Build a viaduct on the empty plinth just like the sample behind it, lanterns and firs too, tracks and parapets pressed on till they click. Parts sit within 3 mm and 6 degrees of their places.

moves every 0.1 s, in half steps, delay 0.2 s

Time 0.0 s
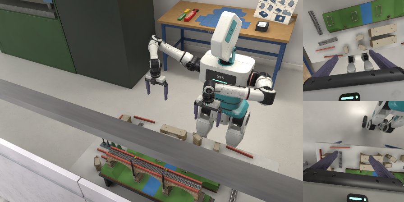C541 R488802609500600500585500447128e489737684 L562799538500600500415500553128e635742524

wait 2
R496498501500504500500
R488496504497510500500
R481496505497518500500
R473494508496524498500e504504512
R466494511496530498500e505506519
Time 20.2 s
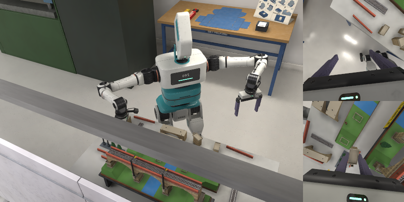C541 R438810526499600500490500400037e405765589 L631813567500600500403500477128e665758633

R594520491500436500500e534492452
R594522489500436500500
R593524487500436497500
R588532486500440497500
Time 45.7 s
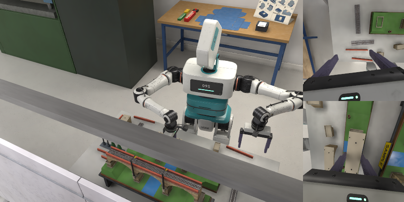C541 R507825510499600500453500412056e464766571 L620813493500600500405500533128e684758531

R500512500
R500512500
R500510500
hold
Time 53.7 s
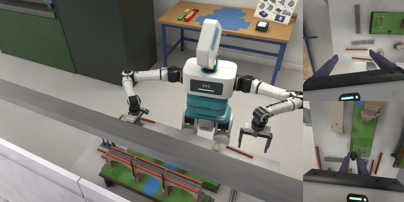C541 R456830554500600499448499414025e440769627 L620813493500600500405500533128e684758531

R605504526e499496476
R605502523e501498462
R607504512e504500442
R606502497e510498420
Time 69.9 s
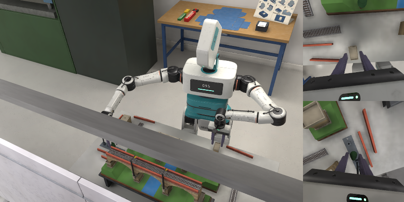C541 R407855550500600499414500449039e441775616 L582850536500600500408500539049e652769512

hold
R500500500500500500497
hold
R500500500500500500497
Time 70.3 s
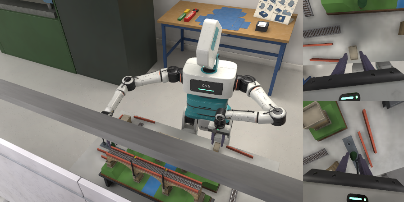C541 R407855550500600499414500449033e441775616 L582850536500600500408500539049e652769512

hold
R500500500500500500497
hold
R500500500500500500497
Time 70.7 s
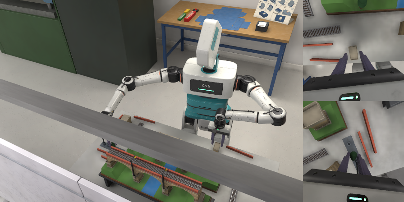C541 R407855550500600499414500449027e441775616 L582850536500600500408500539049e652769512

hold
R500500500500500500497
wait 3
R500478500
R500456500
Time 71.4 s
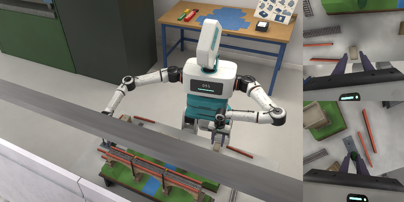C541 R407855550501600499414500449025e441775616 L582850536500600500408500539049e652769512

R504436499
R514426499
R533420497
R554424494
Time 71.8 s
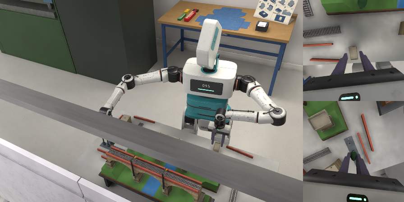C541 R408845549500600499414500449025e440773617 L582850536500600500408500539049e652769512

R574440492501500502500
R590460489
R599478488
R600490487
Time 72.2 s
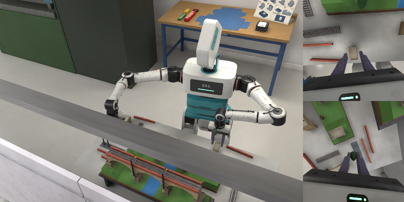C541 R421830548499600499414499449025e440769621 L582850536500600500408500539049e652769512

R603496487
R605496486e502494483
R603496487e503492478
R602498488e504496472
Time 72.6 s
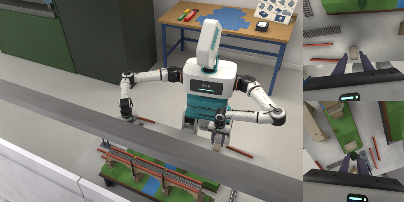C541 R444827545499600499414499449025e440769620 L582850536500600500408500539049e652769512

R596508487e504500469
R589520488
R576538490
R561554494500500500500
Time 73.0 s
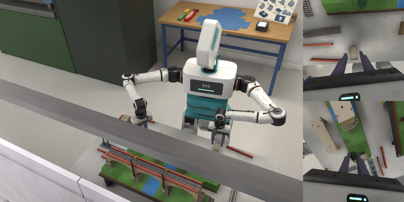C541 R465828542499600499414499449025e441767614 L582850536500600500408500539049e652770512

R539560495
R522560496
R509548498
R503534500
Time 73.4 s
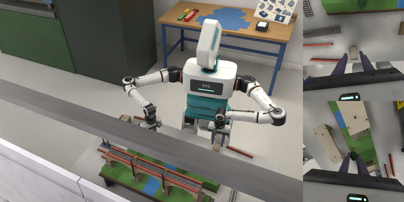C541 R477840541499600500414499449025e442771607 L582850536500600500408500539049e652769512

R502516499
hold
R500500500
hold
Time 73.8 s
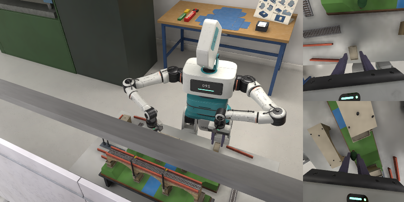C541 R478846540499600499414499449025e442774607 L582850536500600500408500539049e652769512

hold
R500506500
R500512500
R500514500497500500500
R500514500
R498520501500500500500
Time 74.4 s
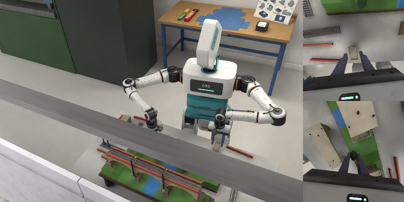C541 R478847540499600499414499449025e442774607 L582850536500600500408500539049e652769512

R500524500
R500516500
R500504500
hold
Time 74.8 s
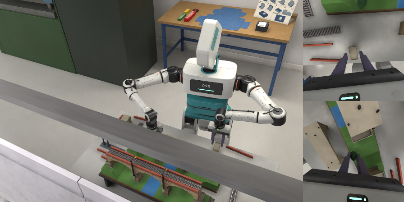C541 R478851540499600499414499449025e443776607 L582850536500600500408500539049e652769512

hold
R500502500500500500515
hold
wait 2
R500500500
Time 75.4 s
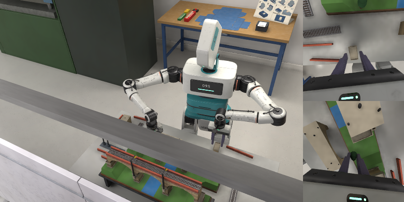C541 R478852540499600498414498449025e443776607 L582850536500600500408500539049e652769512

hold
hold
hold
hold
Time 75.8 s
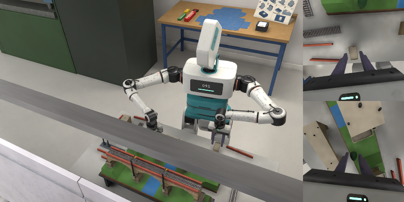C541 R478852541499600498414498449040e443776607 L582850536500600500408500539049e652769512

hold
hold
hold
R500480500 L500516500
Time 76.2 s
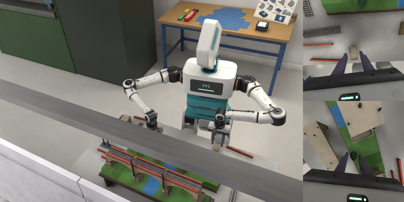C541 R478852541499600498414498449040e443776607 L582850536500600500408500539049e652769512

R500460500 L500532500500502500500
R500450500 L500532500
R503446498 L500522500
R511434494 L500512500
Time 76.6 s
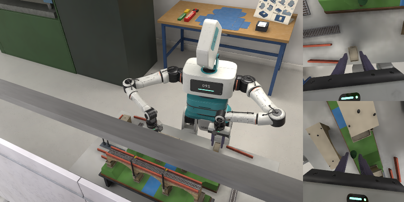C541 R478848541499600498414498449040e442774607 L582854536500600500408500540049e652772512

R519422488e505468476
R522414483503500500500e510464467
R524414482e514466462
R522426483502500499500e513472468
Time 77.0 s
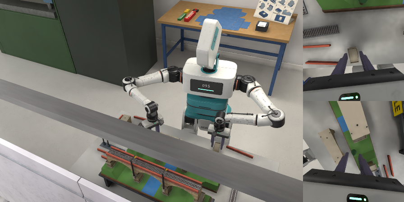C541 R480831539499600498414498449040e443769605 L582857536500600500408500540049e651773512

R519438485e512474473
R514454489502500499500 L500500500
R510470493
R505486496
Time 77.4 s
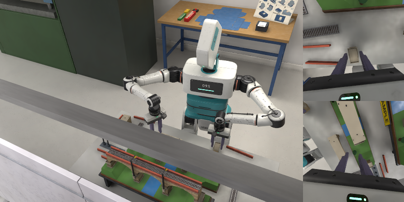C541 R485816535500600499414499449040e445763598 L582857536500600500408500540049e651773512

hold
hold
L500500500500500500482
hold
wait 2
